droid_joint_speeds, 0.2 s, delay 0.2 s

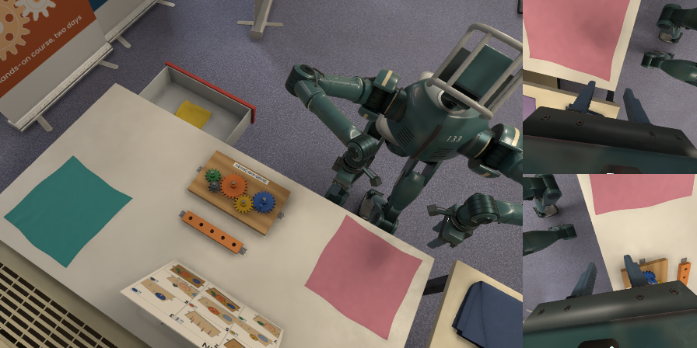R joints 122 47 -98 110 -70 94 -27, 417 -184 984, 10 0 -99, 99 -1 10, 50. L joints 124 40 -101 108 -67 90 -24, 416 143 984, 10 -1 -99, -99 1 -10, 51. Torso joints 255. Base. Camera 942 -229 1955, -40 -17 -90, -51 86 6

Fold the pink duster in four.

[0.00, 0.00, 0.00, 0.01, 0.00, 0.00, 0.01, 0.55, 0.00, 0.00, 0.00, 0.01, 0.00, 0.00, 0.00, 0.53, 0.000, 0.012, 0.073, 0.00]
